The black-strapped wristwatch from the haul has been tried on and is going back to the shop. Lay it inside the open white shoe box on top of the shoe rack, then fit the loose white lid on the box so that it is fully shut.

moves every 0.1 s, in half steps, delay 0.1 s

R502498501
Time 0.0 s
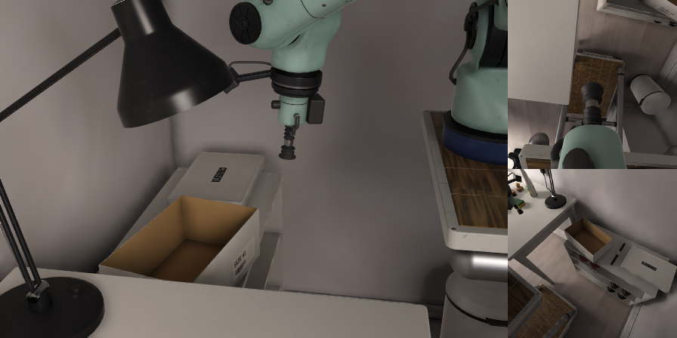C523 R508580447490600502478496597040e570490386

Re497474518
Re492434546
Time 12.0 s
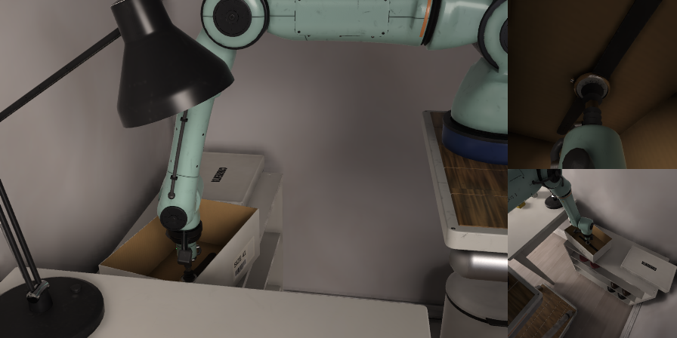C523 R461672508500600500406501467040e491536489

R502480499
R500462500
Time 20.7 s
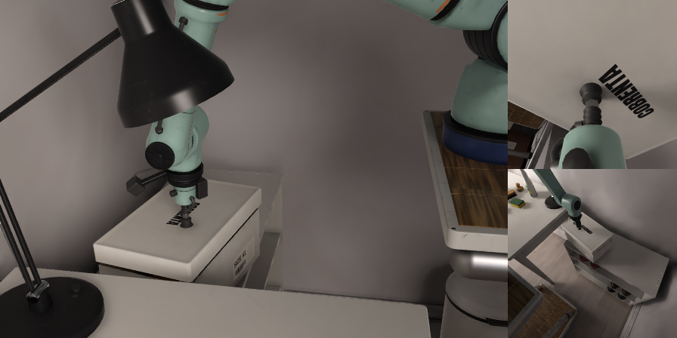C523 R463635496496600508436491577000e498502464

hold
hold
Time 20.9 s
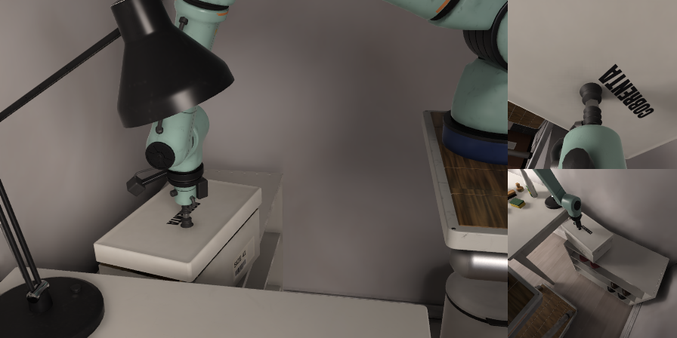C523 R463635496496600508436491577000e498502465

R501502502
R499508504501500502500
R499512504
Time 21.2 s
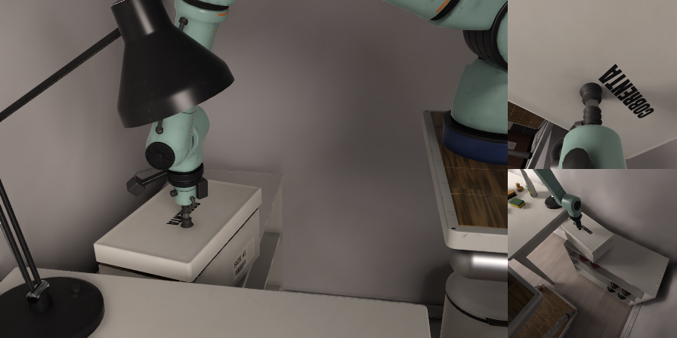C523 R463635497496600508436491577000e497502465

R501514502501500502500
R502520499
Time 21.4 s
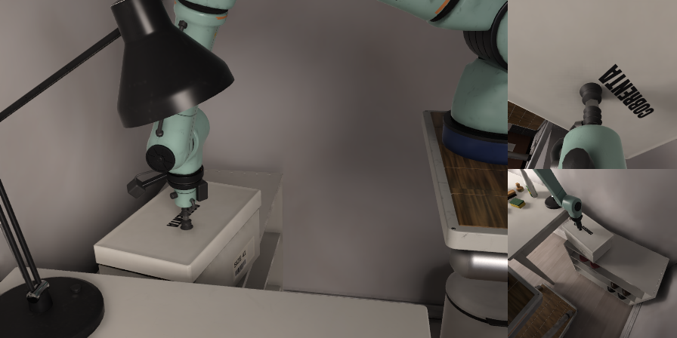C523 R463636497495600508436491577000e497504465

R502526499
R500528500
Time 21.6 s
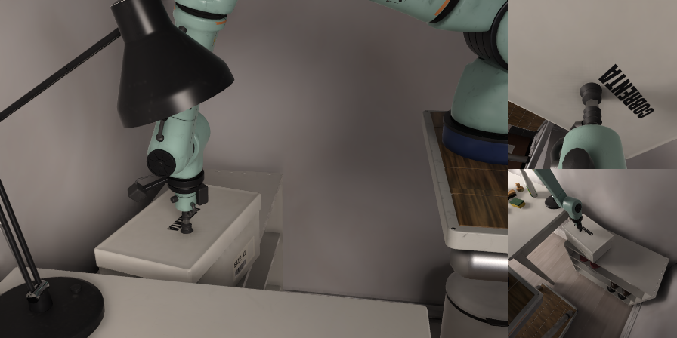C523 R463639497495600508436491577000e496506465

R502528499
R502524499
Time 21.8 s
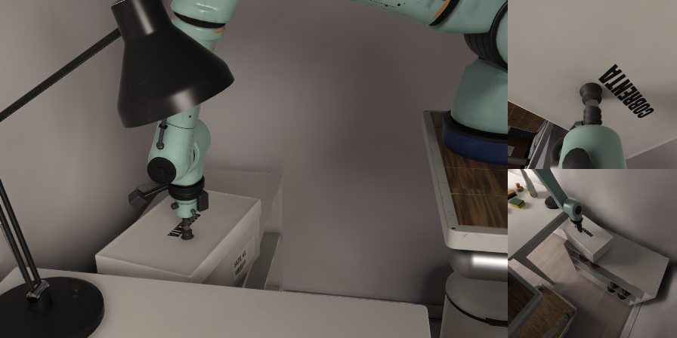C523 R463643497495600508436491577000e495510466

R502522499
R500518500
